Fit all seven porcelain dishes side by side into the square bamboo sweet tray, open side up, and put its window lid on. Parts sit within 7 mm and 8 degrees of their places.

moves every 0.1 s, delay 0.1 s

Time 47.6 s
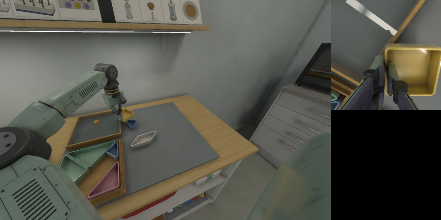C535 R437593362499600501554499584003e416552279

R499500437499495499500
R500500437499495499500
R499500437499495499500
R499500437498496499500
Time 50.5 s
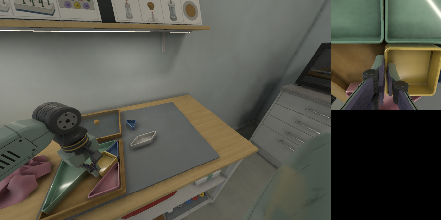C535 R437602302500600500540500592003e409555217

R500505500
R500505500
R500506500
R500505500
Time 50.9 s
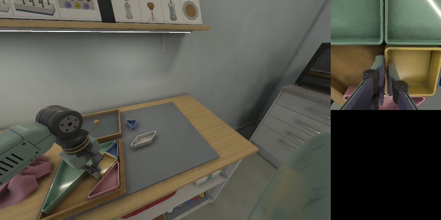C535 R436605302500600500540500592003e409556217

R500500500
hold
hold
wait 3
R500500500500500500511
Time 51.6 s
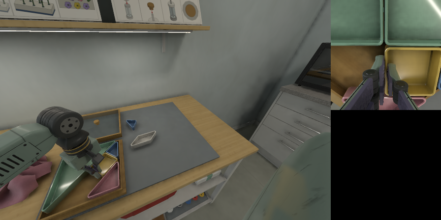C535 R436605302500600500540500592003e409556217

hold
hold
hold
hold
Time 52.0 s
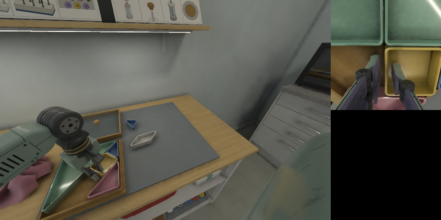C535 R436605302500600500540500592017e409556217

R500494500
R500484500
R502478508500502500500
R504479521500504500500
R506485538500507500500
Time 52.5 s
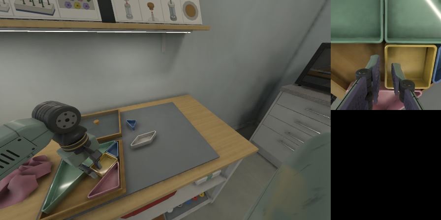C535 R437599304500600500542500591017e409552221

R508493552500509500500
R510498559500510500500
R511500562500510500500
R511500562501510500500
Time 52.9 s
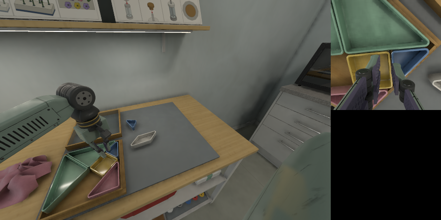C535 R440596325501600499553500585017e408549246

R511500563501510501500
R511501563501511501500
R510501563501511500500
R509502558502510500500
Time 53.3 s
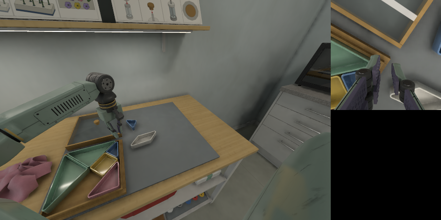C535 R445596350500600499565501576017e413550271

R508503551502508501500
R507506540501506501500
R504509526501505500500
R502509514
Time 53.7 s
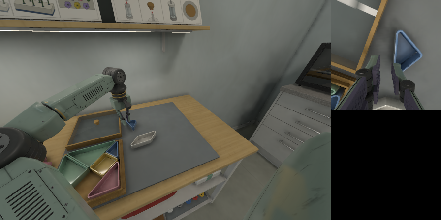C535 R448598370501600499573500568017e420552286

hold
R500501501
hold
hold
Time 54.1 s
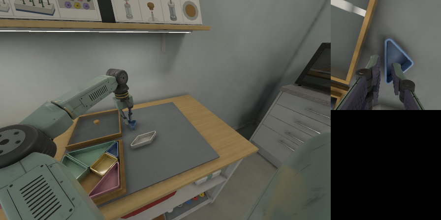C535 R448599372500600500574500568017e420553287

R500503500
R500508500
R500514500
R499517500
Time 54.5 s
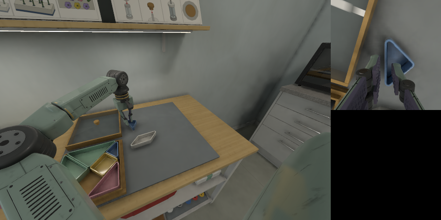C535 R448602372500600500574500568017e419554287

R499516500
R500512500
R501506500
hold
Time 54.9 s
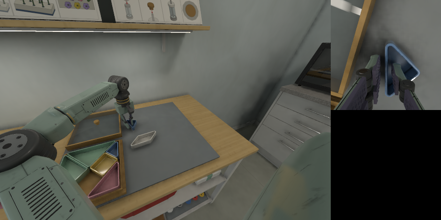C535 R448607372500600500574500568017e418557287

hold
R500500500500500500483
hold
hold
hold
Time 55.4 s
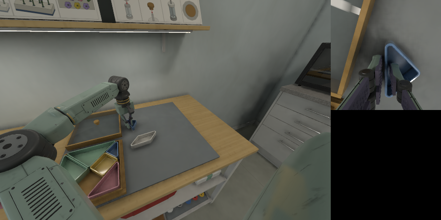C535 R448607372500600500574500568004e418557287

hold
hold
hold
hold
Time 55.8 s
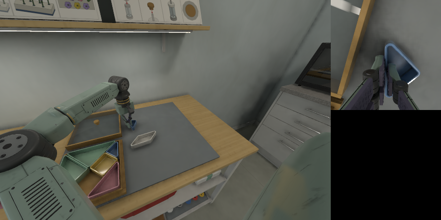C535 R448607372500600500574500568003e418557287

R500499500
R500494500
R500487500
R500479500
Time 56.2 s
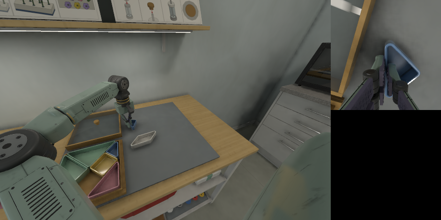C535 R448604372500600500574500568003e419556287

R500474497500499500500
R497474488500493501500
R494477475500486500500
R491485459500480500500e486484461
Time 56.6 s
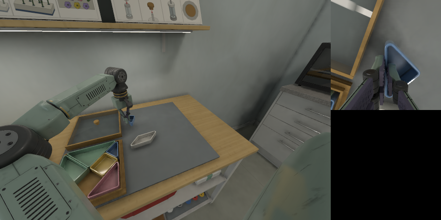C535 R447595367500600501567500574003e418550282

R489493447500477500500e482486449
R488498441499475499500e483489443
R487500439499475499500
R487501439499475499500
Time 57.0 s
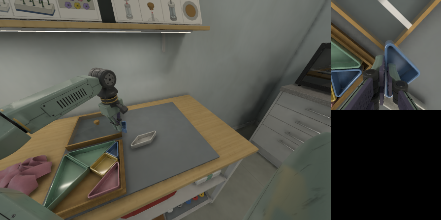C535 R442593344500600501538499592003e411545259

R488500440499475499500
R488500440499475499500
R488500441499475499500e498507441
R487500439499474499500e500514440
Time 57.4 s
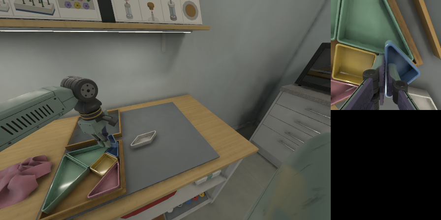C535 R437593316500600501499499600003e410545233

R488501441499475499500e506512441
R489503447499478500500
R491505457499482500500
R494509469499486500500
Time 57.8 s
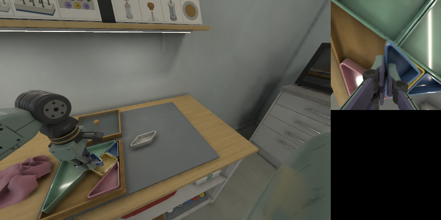C535 R433594298500600501472499596003e414549210

R496510482499491499500
R498507492499495499500
hold
hold
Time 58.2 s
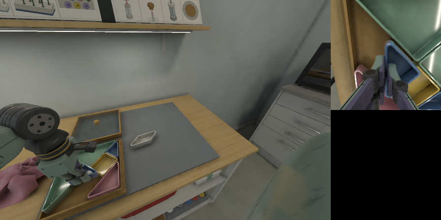C535 R432597293500600500464500593003e415550205

hold
R500501500
R500502500
R500504500
R500505501
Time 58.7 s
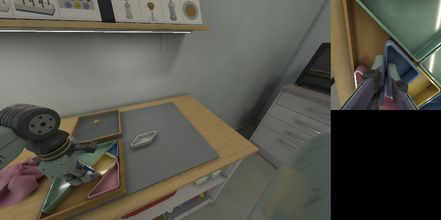C535 R432598293500600500464500593003e415550205

R500506501
R500506500
R500506500
R500506500
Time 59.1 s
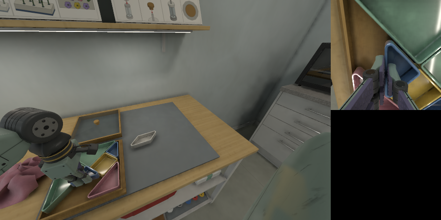C535 R432601293500600500464500593003e415552205

R500506500
R500506500
R500505500
R500505500
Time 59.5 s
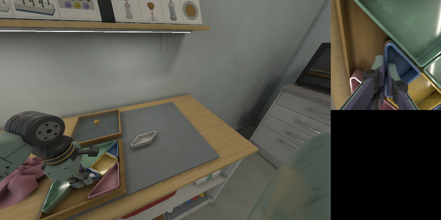C535 R432603293500600500464500593003e414553205

R500506500
R500506500
R500505500
R500503500
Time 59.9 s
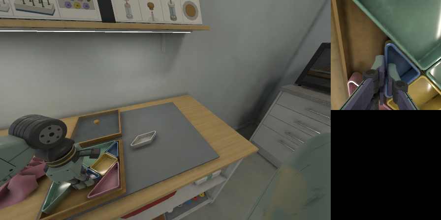C535 R432605293500600500464500593003e414554205

R500500500
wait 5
R500500500500500500511
hold
hold
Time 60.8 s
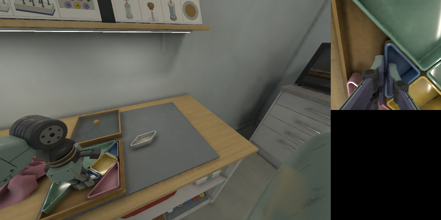C535 R432605293500600500464500593011e414554205

hold
hold
R500494500
R500485500
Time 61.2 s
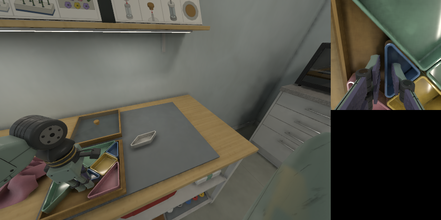C535 R432603293500600500464500593017e414553205

R505479505
R513479514
R524485525
R533492534500499500500
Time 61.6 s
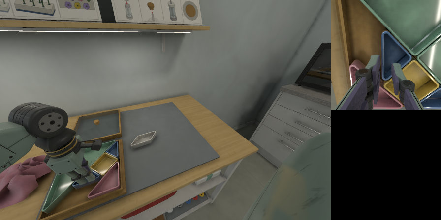C535 R437596298500600500464500593017e413547212

R538498539e488492556
R541500541500499500500e488499563
R540501541500499500500e490507567
R539500540e498501563
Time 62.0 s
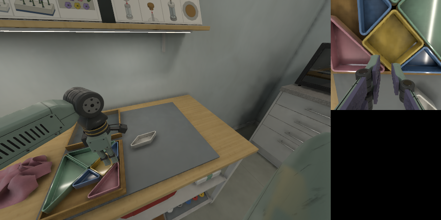C535 R453596315500600499462501593017e409545237

R540500541501499500500e501505565
R540500542501499500500e507504565
R537502538e511501556
R532503533501499500500
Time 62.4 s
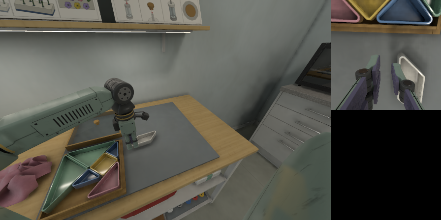C535 R469596331500600499461501592017e412546263

R525505526
R516508517
R508508509
hold
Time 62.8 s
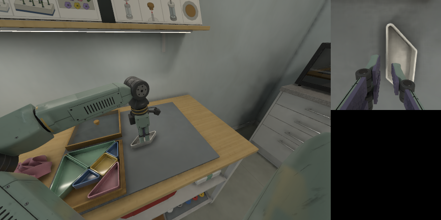C535 R477599339499600500461500592017e416545273

hold
hold
R500501500
R500504500
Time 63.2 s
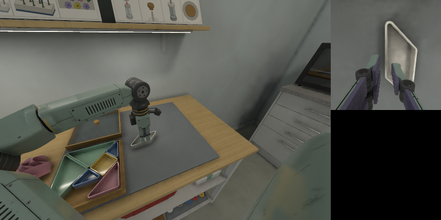C535 R477599339500600500461500592017e416545273

R500508500
R500511500
R500512500
R500510500
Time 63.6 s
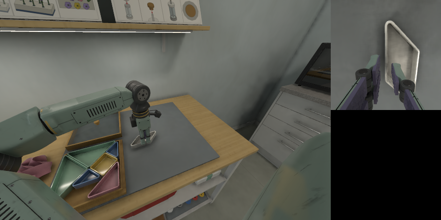C535 R477603339500600500461500592017e415547274

R500506500
R500503500
hold
hold
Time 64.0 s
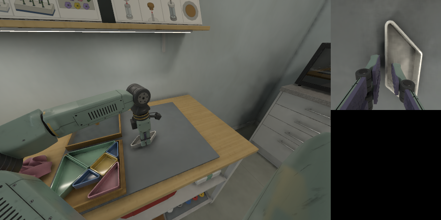C535 R477605339500600500461500592017e415548274

hold
R500500500500500500483
hold
hold
hold
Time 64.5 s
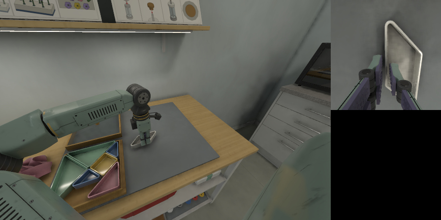C535 R477605339500600500461500592003e415548274

hold
hold
hold
hold
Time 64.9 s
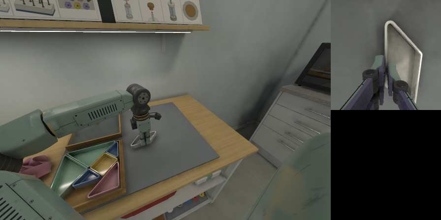C535 R477605339500600500461500592003e415548274

R500497500
R500491500
R500483500
R500477500
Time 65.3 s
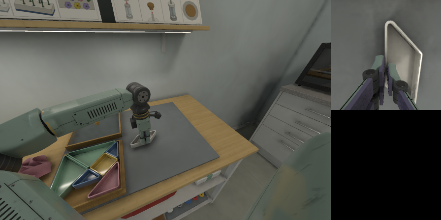C535 R477601339500600500461500592003e415546273

R496475496
R490475488
R481480475500501500500
R472489463
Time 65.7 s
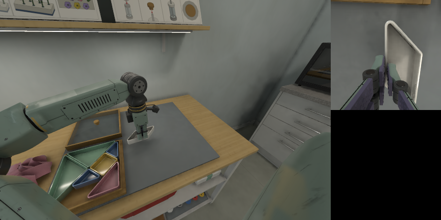C535 R472591332500600501461499592003e414543267

R467496456
R464499452
R465500452499501500500
R464501453
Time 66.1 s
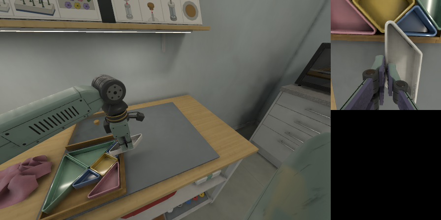C535 R457591313500600501462499593003e408549243

R465500454e500512438
R465500454499501500500e509503432
R465500452e518497428
R464500453e525495429
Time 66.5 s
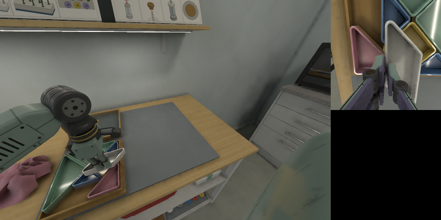C535 R443591294500600501463499593003e410553215

R467501457e527497438
R471503461499501500500e528498447
R477507469e524499460
R485510481e515502476
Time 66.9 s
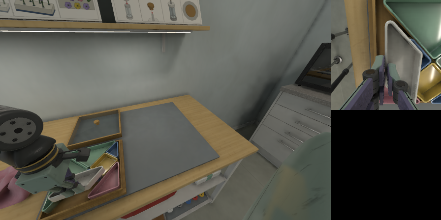C535 R433592280501600501464500593003e421553193

R492509491
hold
hold
R500499500
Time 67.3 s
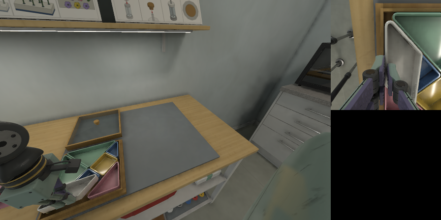C535 R431595278500600500464500593003e423553190

hold
R500501500
R499502500
R499504500
R500505500
R500506500
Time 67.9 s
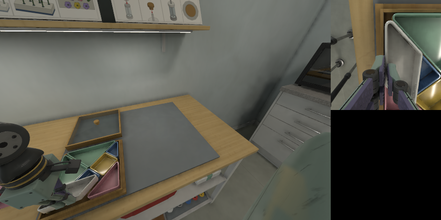C535 R430596278500600500464500593003e423554190

R500505500
R500505500
R500506500
R500506500
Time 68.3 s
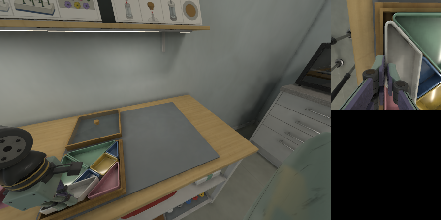C535 R431598278500600500464500593003e422556189

R500506500
R500505500
R500505500
R500506500
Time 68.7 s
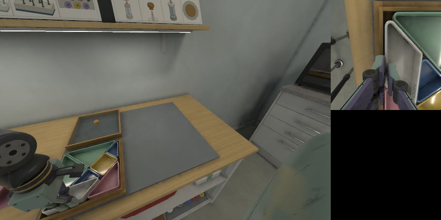C535 R431601278500600500464500593003e422557189

R500506500
R500505500
R500503500
R500500500
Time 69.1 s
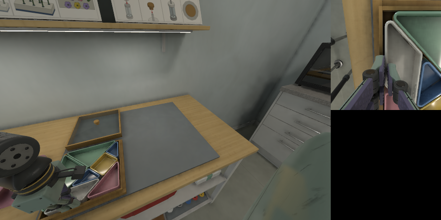C535 R430603278500600500464500593003e422558189

hold
hold
hold
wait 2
R500500500500500500536
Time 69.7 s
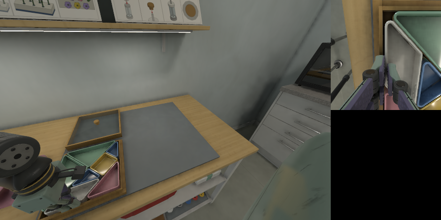C535 R430603278500600500464500593003e422558189

hold
hold
hold
hold
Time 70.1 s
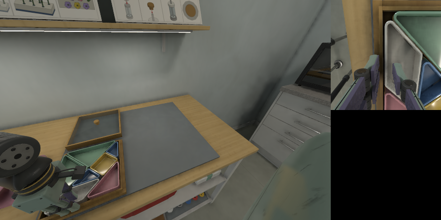C535 R430603278500600500464500593033e422558189

hold
hold
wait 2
R500496500
R500490500
